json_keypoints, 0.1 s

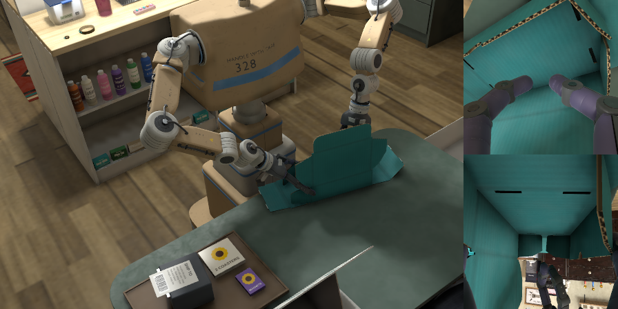R 409 -76 53, 28 73 -63, -93 36 0, 126, tips 0 -74 146, 0 72 147. L 446 78 92, 8 -30 -95, 70 70 -16, 15, tips 0 16 146, 0 -15 147. Base. Camera 1370 -875 1196, -67 38 -64, 56 83 -9
{"right": {"points": [375.3, -163.2, 128.4, 477.1, -102.3, 53.1, 340.7, -50.1, 52.7], "thumb": [0.0, -73.9, 145.8], "index": [0.0, 72.4, 146.6]}, "left": {"points": [436.3, 114.1, 206.1, 458.1, 90.0, 89.3, 433.5, 65.6, 95.0], "thumb": [0.0, 16.3, 145.7], "index": [0.0, -15.4, 146.6]}, "base": [0.0, 0.0, 0.000]}

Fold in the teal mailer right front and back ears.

{"right": {"points": [374.5, -162.5, 126.3, 471.2, -99.8, 50.7, 344.4, -51.4, 50.5], "thumb": [0.0, -71.9, 146.8], "index": [0.0, 69.4, 147.6]}, "left": {"points": [446.0, 130.9, 216.2, 472.8, 108.4, 100.0, 440.2, 91.6, 101.5], "thumb": [0.0, 16.8, 145.9], "index": [0.0, -15.6, 146.6]}, "base": [0.0, -0.1, 0.000]}
